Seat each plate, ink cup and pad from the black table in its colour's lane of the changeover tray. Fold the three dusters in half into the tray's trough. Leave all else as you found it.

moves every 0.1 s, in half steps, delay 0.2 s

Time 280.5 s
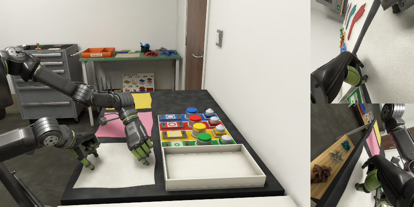C522 R443617412547588502497500600036t513511625i514580625m506544572r491540564l479540557e360577350 L491615413548588501497501600015t514474624i514431626m507457572r490459564l479461558e417584489

R497494500499500506500t502489501i500512501m500500501r499500501l500500501 L498496504503500508500t501515502i500486502m500500501l501500501
R496482501498498511500t502483500i500518500m500500502r499500502l500500501 L499486506504498512500t501531501i499470500m500500502r500500501
R496472501499498513500t501481498i500516499r500500502l500500502 L498478504502498516500t501534498i500465497
R496472501500500517500i500512498 L497476502501500519500t500525497i501476496l500500501
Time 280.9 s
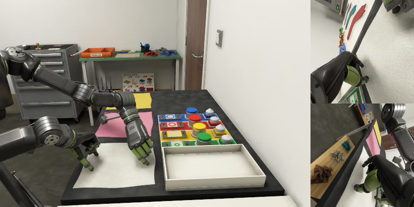C522 R443616412543590501497501600053t515501625i515594626m506544573r490540565l478539559e361576350 L491614413543590502496500600035t515488626i514418627m507457573r490460565l479461559e418582488

R497482500500500520500 L497484500501500522500
R500490500500500524500 L499490498500500524500
R502494499499500526500 L502494499500500524500
R500496500499500526500 L502494499500500524500
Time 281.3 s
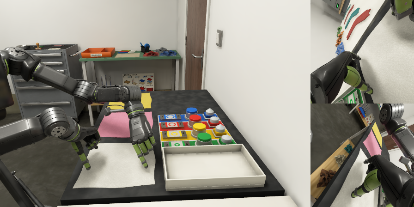C522 R442612412532595501496500600071t515488623i515605624m506544574r490540566l478539560e365572353 L490612414531595502496499600071t515512623i515395624m507457574r490460566l479461560e420579485

R500496500500500524500e529466538 L500494500500500524500
R500496500500500524500 L500494500499500523500
R500494500501500522500e525460541 L500494500501500522500
R498496501500500517500 L500494500500500517500
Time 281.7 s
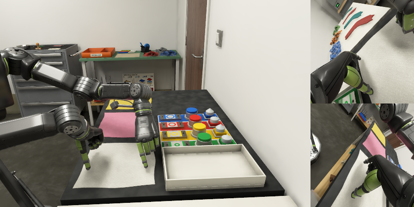C522 R443612411510599500496500600072t515488623i515606624m506544574r490540566l478539560e372564363 L491611414510599501497499600072t515513623i515394624m507457574r490460566l479461560e424570475

R499496498499500513500 L497494500501498512500
R497498500499500508500 L496496501501498509500
hold
hold
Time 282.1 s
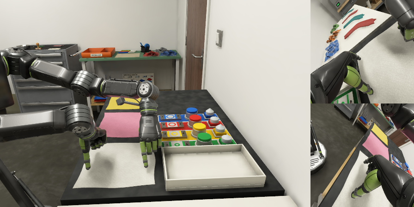C522 R443612412500600500496500600072t515488623i515606624m506544574r490540566l478539560e375559368 L491611413500600501496499600072t515513623i515394624m507457574r490460566l479461560e425563469

hold
hold
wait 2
L491498501
R493498500
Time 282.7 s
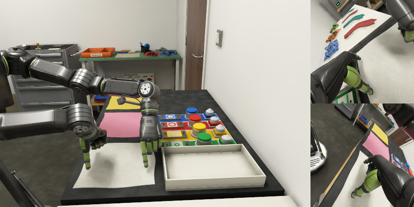C522 R443612412500600499496501600072t515488623i515606624m506544574r490540566l478539560e375559370 L491611414499600501496499600072t515513623i515394624m507457574r490460566l479461560e425561467

hold
hold
hold
hold
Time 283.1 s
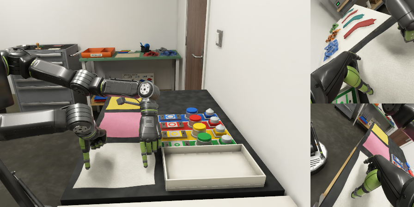C522 R443612412500600499496501600072t515488623i515606624m506544574r490540566l478539560e375559369 L491611414499600501496499600072t515513623i515394624m507457574r490460566l479461560e425562468

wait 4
Li502500500m499499509
Li505500500m498488532
Li507500500m498466546
Li507499500m500446539
Lm501450520
Lm502470504
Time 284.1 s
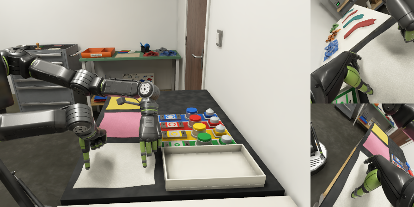C522 R443612412500600499496501600072t515488623i515606624m506544574r490540566l478539560e375559369 L491611414499600501496499600081t515513623i521395624m504438614r490460566l479461560e425562468

Lm501485500
Li500501501
Ri501500500m500500501
Ri503500500m499501509
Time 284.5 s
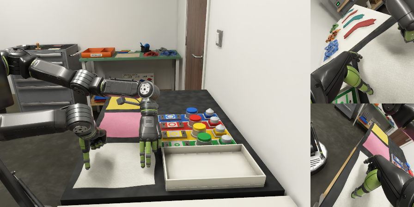C522 R443612412500600499496501600072t515488623i515606624m506544574r490540566l478539560e375559369 L491611414499600501496499600096t515512623i524394624m506396625r490460566l479461560e425562468

Ri506500500m499507529
Ri507501500m499534546
Ri506501500m501554540
Rm501552522
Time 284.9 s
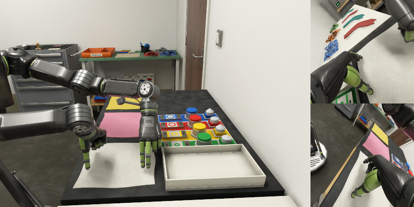C522 R443612412500600499496501600072t515488623i519605624m505546593r490540566l478539560e375559369 L491611414499600501496499600096t515513623i524395624m506394625r490460566l479461560e425562468

Rm500533505
Rm500515500
hold
hold
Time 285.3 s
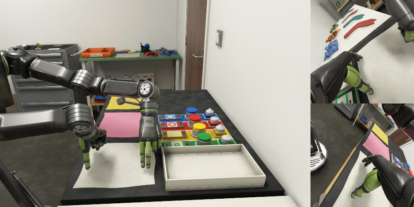C522 R443612412500600499496501600096t515488623i524606624m506602626r490540566l478539560e375559369 L491611414499600501496499600096t515513623i524395624m506394625r490460566l479461560e425562468

hold
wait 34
R497500500e505488507 L493498500
R496502498 L493502500499500498500
R496504498502500499500 L496504501
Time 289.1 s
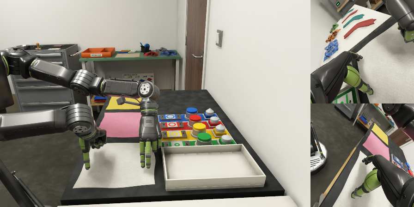C522 R442612412500600499496501600096t515488623i524606624m506606625r490540566l478539560e375558369 L491611414499600501496499600096t515513623i524395624m506394625r490460566l479461560e425562468

R494508499 L496506501497502500500
R496508498 L493506497497502500500
R496506498 L492506499
R497504500502500499500 L493504500499500498500
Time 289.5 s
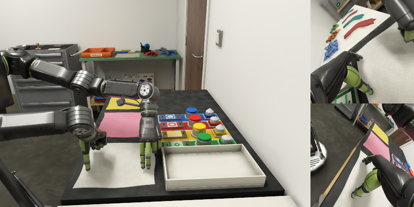C522 R443614411500600500496500600096t515488623i524606624m506606625r490540566l478539560e375559369 L491613414499600500497500600096t515513623i524395624m506394625r490460566l479461560e425563468

R496502501 L496502501
R496500501
L494496499
hold
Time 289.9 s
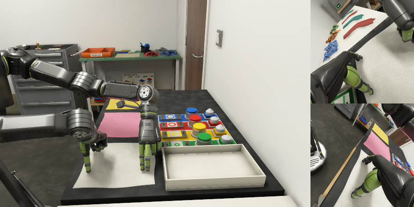C522 R443615412500600501496499600096t515488623i524606624m506606625r490540566l478539560e375559370 L490614413500600499497501600096t515513623i524395624m506394625r490460566l479461560e425564469

hold
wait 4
R494500499 L496498501
R494502499 L496500501
R496502498 L494502499
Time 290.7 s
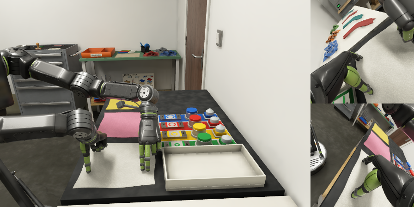C522 R443615412500600501496499600096t515488623i524606624m506606625r490540566l478539560e375559370 L490614413500600499497501600096t515513623i524395624m506394625r490460566l479461560e425564469

R497502500 L494502499
R496504501 L493502500
R496504501 L493504500
R494502499 L493504500500500500500
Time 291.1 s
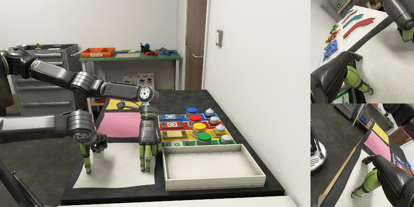C522 R443616411500600501496499600096t515488623i524606624m506606625r490540566l478539560e375560370 L491615413500600499497501600096t515513623i524395624m506394625r490460566l479461560e425564468

R494504499
L496504501
Rm501500500 Lm501499501
hold
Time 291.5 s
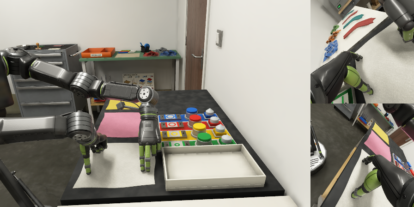C522 R443617412500600501496499600096t515488623i524606624m506606625r490540566l478539560e375560370 L490615413501600498497502600096t515513623i524395624m506394625r490460566l479461560e425565469

Lt500499500
L493506500
hold
Lm500498500
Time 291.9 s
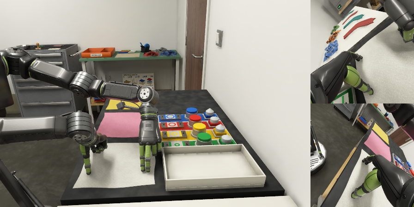C522 R443617412500600501497499600096t515487623i524606624m506606625r490540566l478539560e375560370 L491615413501600497497503600096t515513623i524395624m507394626r490460566l479461560e425564468

Rt501501500m501501501
hold
hold
R497504500498500501500
hold
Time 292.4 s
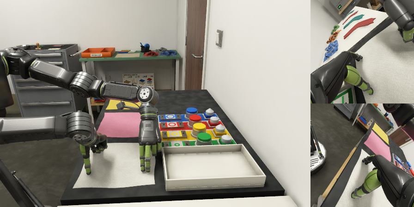C522 R443617411500600501497499600096t515488623i524606624m506606625r490540566l478539560e375560370 L491615413501600497497503600096t515512623i524395624m507395626r490460566l479461560e425564469

Lm500497500
R494504499
Rt500502500
Rt500504500
